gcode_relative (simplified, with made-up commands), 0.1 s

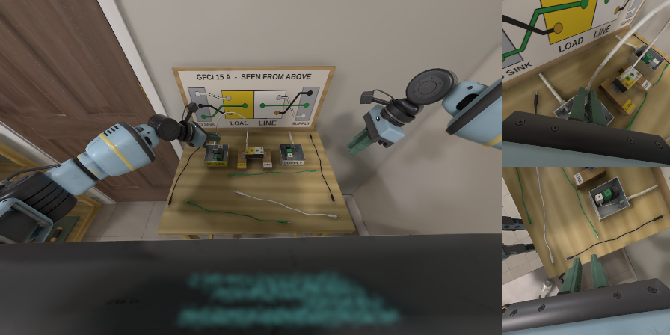R 472 -324 184, 6 33 -94, 98 -21 -1, 18. L 623 129 99, 49 -59 -64, -77 -64 1, 7. Base. Head -1 52. Camera 112 -2 557, 61 -1 -79, -2 -100 0

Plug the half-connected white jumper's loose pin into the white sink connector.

T2 G91 G1 X0.2 Y-0.2 Z-5.9 A0.0 B0.0 C0.0 S0.5
